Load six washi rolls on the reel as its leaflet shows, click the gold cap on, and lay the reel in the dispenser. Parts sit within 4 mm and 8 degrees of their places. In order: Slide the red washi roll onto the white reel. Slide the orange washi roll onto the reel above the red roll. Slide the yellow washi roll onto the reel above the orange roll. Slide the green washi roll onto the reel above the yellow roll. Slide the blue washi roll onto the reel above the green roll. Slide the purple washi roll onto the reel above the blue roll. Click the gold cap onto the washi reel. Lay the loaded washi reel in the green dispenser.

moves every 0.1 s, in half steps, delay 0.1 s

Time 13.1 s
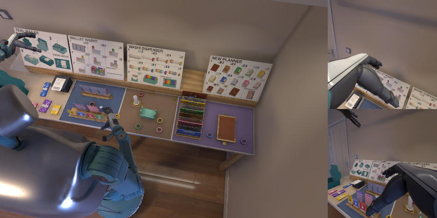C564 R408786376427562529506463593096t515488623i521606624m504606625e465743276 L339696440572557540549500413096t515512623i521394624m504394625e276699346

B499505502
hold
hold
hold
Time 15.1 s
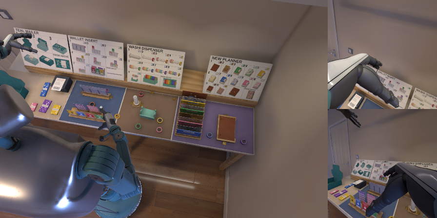C564 R405786376427562529505463593072t515488623i516605624m506544575e462743276 L336696439571557540549500413096t515512623i521394624m504394625e273699345

R504494516499496502500
R508490530498494503500
R511484541498492503500
R516478553498490503500
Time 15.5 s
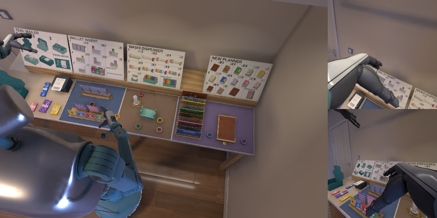C564 R406785380425561526503464593072t515488623i516605624m506544574e464743280 L336696439571557540549500413096t515512623i521394624m504394625e273699345

R523470564495488504500
R531462574494486503500e541484584
R542456580492488502500e546476592
R551446587490490501500e547466594
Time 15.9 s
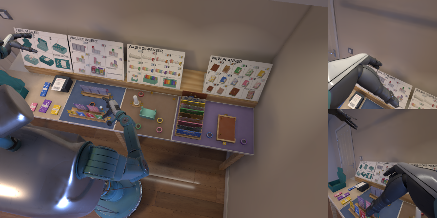C564 R411778393422560517495467594072t515488623i516605624m506544574e470742294 L336696439571557540549500413096t515512623i521394624m504394625e273699345

R561436591487492499500
R569424593486494496500
R576414592484498495500
R582404589484502495500e548428585
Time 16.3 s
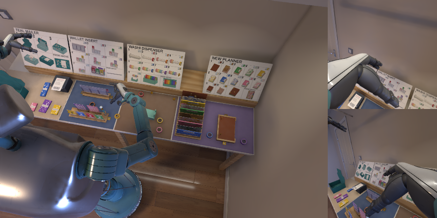C564 R424764412421561507490476597072t515488623i516605624m506544574e479733314 L336696439571557540549500413096t515512623i521394624m504394625e273699345

R586396582483506497500e548420576
R589390574483510497500e543418566
R586388564483512497500e535420555
R580392553486514496500e532422544
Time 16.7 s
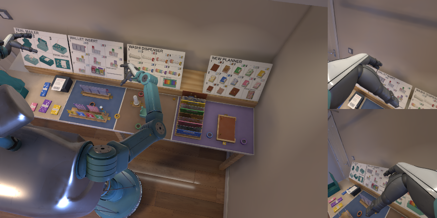C564 R442742429423564503494488599072t515488623i516605624m506544574e488717330 L336696439571557540549500413096t515512623i521394624m504394625e273699345

R574396543488516497500e528428535
R566406534491514499500e523436525
R553420524492512502500e517446519
R542436515495510501500
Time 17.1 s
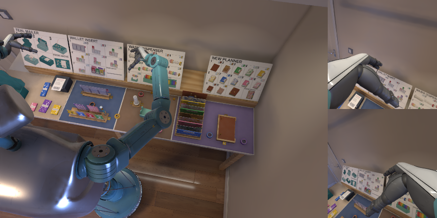C564 R457721437424565505504497600072t515488623i516605624m506544574e494702338 L336696439571557540549500413096t515512623i521394624m504394625e273699345

R529454510496508500500
R518474506
hold
hold
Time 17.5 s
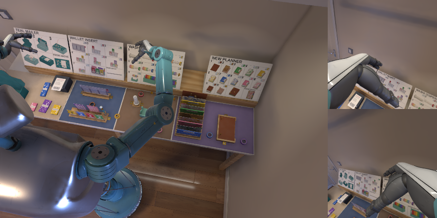C564 R463713439424565507509500600072t515488623i516605624m506544574e496695340 L336696439571557540549500413096t515512623i521394624m504394625e273699345

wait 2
R500506500 L500506500e503510499
R500516500e496522500 L500516500e506526501
R500526500499502502500e492538502 L500526500e508540502
R499536502e492548502 L500534500e508550502
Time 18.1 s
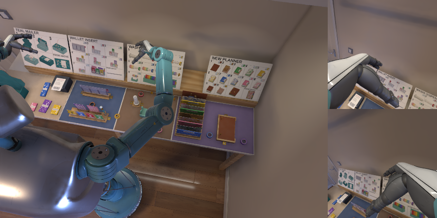C564 R463714439424565507509500600072t515488623i516605624m506544574e496697340 L336698439571557540549500413096t515512623i521394624m504394625e274701345

R497544501500500500500e492552502 L500544500e508556502
R500552500e492556502 L500554500e507560500
R500556500e490558501 L500556500e508560498
R500552500e493554500 L500550500e507556500
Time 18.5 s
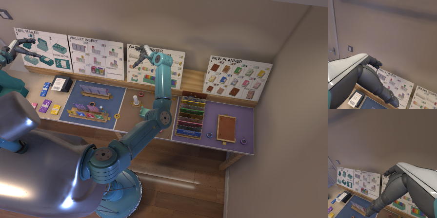C564 R463723439424564507509500600072t515488623i516605624m506544574e494708341 L336707439571557540549500413096t515512623i521394624m504394625e275712345

R500546500e495550501 L500544500e506552501
R500542500e497546501 L500542500e505550503
R500542500e497548501 L502544501e504550500
R500540500e497546501 L500542500e503548502
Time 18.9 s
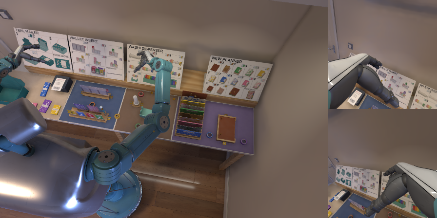C564 R463734439424564507509500600072t515488623i516605624m506544574e493719341 L336717439571557540549500413096t515512623i521394624m504394625e277724345

R500542500e497546501 L500542500e503548502
R500542500e497546501 L500542500e503548502
R500544500e496548502 L500544500e503548502
R500546500e496548502 L500544500e503550502
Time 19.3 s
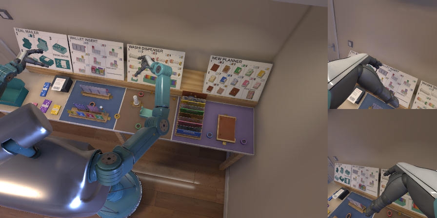C564 R463742439424564507509500600072t515488623i516605624m506544574e492728341 L336726439571557540549500413096t515512623i521394624m504394625e277734345

R500544500e499548502 L500542500e505550503
R500542500e499548502 L500542500e505550503
R500544500e497548501 L500544500e503550502
R500544500e497548501 L500544500e503548502
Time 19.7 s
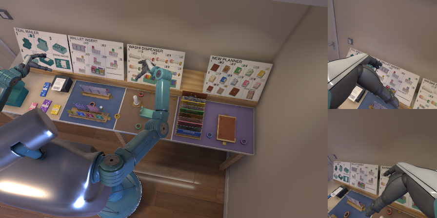C564 R463751439424564507509500600072t515488623i516605624m506544574e492739342 L336734439571557540549500413096t515512623i521394624m504394625e278745345

R500540500e499546502 L500542500e505548503
R500540500e499546502 L500540500e505548503
R500542500e498546503 L500540500e505548503
R500540500e498546503 L500540500e505548503
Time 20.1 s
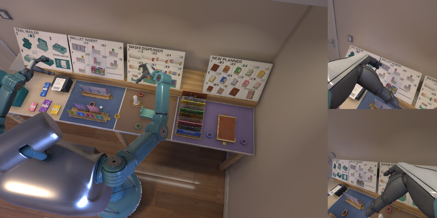C564 R463761439424564507509500600072t515488623i516605624m506544574e491749342 L336744439571557540549500413096t515512623i521394624m504394625e279755345

R500538500e498546503 L500540500e505548503
R500534500e498546503 L500534500e506546506
R500524500e500540504 L500524500e506540510
R498514499e498526503 L500514500e507528508
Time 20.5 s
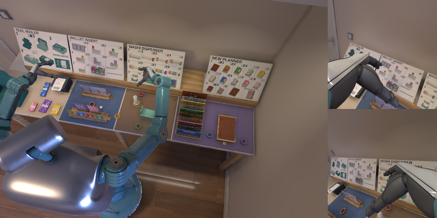C564 R463769439424564507509500600072t515488623i516605624m506544574e491758342 L336752439571557540549500413096t515512623i521394624m504394625e280765346

Le505514503
R500500500
hold
hold
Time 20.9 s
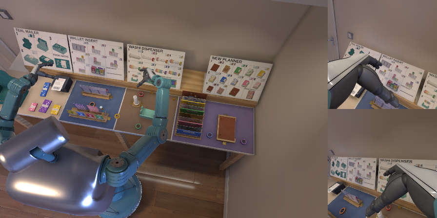C564 R463770439424564507509500600072t515488623i516605624m506544574e491762343 L336754439571557540549500413096t515512623i521394624m504394625e281769347

hold
R500506500 L500506500
R500514500e496516502 L500514500e506518501
R500524500e496530502 L502524501e509534505
